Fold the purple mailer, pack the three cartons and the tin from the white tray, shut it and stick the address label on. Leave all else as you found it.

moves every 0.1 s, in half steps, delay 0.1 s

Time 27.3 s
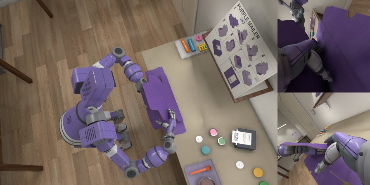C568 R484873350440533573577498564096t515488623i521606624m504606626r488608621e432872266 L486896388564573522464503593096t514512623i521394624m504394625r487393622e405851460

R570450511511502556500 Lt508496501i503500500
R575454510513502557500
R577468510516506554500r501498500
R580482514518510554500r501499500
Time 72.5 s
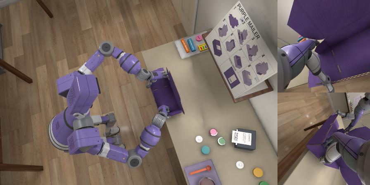C568 R491889357553585498472520594028t515525624i523569625m506569625r490540566e434863280 L475886418496600497410495457096t514537605i523370608m504357609r484362604e397812451

Ri500498500
hold
Rt500503500i501501500m500497500
R503502497504500501500t500505500m500495500
R503502497509500503500t500505500i500501500m500495500
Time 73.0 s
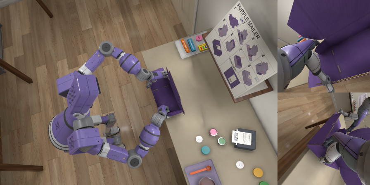C568 R491889357553585498472520594026t515527624i524569625m506567625r490540566e434863279 L475886418496600497410495457096t514537605i523370608m504357609r484362604e397812451

R504502495513500504500t500505500i500501500
R504502495513500504500t500505499i500498500m500497499
R503502497511500504500t501516495i499492498m500491496r500500497
R503500497511500504500t503526489i498486496m499484493
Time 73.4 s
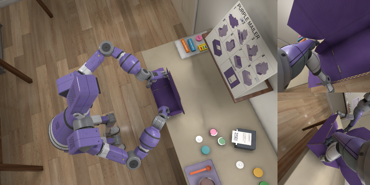C568 R491889356551586506471511595022t515531624i524570625m506566626r490540566e432865277 L475886418496600497410495457096t514537605i523370608m504357609r484362604e397812451

R503500497513500504500t504529487i498485496m499482492r500500497
R503500497513500504500m499482492r500500497e494500485
R503500497513500504500t504524490i499488497m499483493
R503500499513500504500t504526489i499488497m499483492r500500497
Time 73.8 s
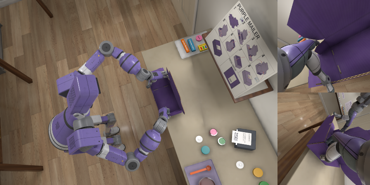C568 R492889355548587514471501596013t514536623i523565624m506563625r490540562e431865274 L476886418496600497410495457096t514537605i523370608m504357609r484362604e397812451

R503502499511500504500r500501497
R501500498511500504500t505526489m500485493
R501500498513500504500i499492498m500485493r500501497
R503500499515498505500t505525489m500485493
